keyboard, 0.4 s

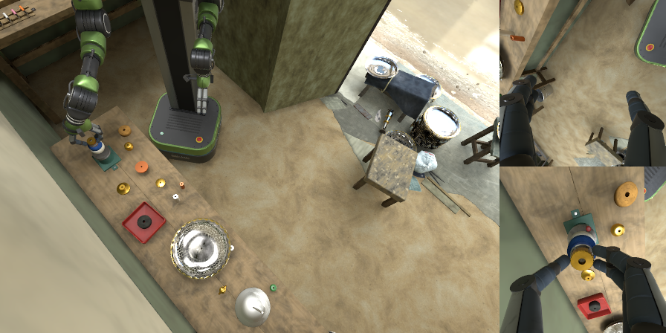R -550 1050 551, 1 100 1, 85 -1 53, 32, tips 0 -27 144, 12 22 146, -12 22 146. L -114 1068 776, -2 90 -43, 4 43 90, 126, tips 0 75 145, 12 -74 147, -12 -74 147. Base. Camera 1226, 8 91 40, 100 -9 0

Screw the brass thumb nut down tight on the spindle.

R> q18 x14 thumb 0 10 -4 index 0 -7 -3 middle 0 -7 -3
